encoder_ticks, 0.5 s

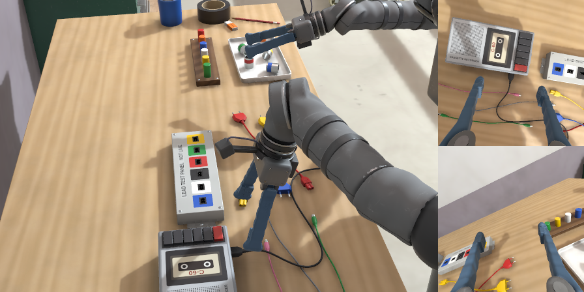R joints -54 42 48 143 33 -41 -116, 407 -504 178, 95 -17 -28, -24 -95 -23, 124. L joints 86 29 -86 105 104 -105 104, 557 65 120, 29 -3 -96, -11 -99 0, 124. Camera 751 861 883, -15 -80 -59, -98 21 -4
1434,2523,2589,3675,2427,1584,725,124,3029,2373,1064,3245,3234,853,3227,124

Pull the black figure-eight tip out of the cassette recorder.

1434,2523,2589,3675,2427,1584,725,124,2990,2371,1053,3240,3181,880,3216,44
